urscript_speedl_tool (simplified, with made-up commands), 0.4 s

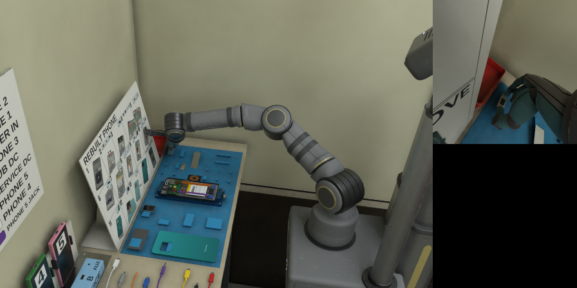R -133 920 1277, -17 99 3, 18 1 98, 15, tips 14 19 91, 14 57 91, 5 37 60. Base. Camera 928, 2 57 82, 100 -3 0

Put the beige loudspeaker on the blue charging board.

speedl(in_tool([-0.017, -0.027, -0.048, 0.00, 0.00, 0.00]), a=5)
rq_move(255)
set_thumb([0.001, 0.003, 0.000])
set_index([0.000, -0.004, 0.001])
set_middle([0.000, 0.000, -0.010])
set_base([0.000, 0.000, 0.000])
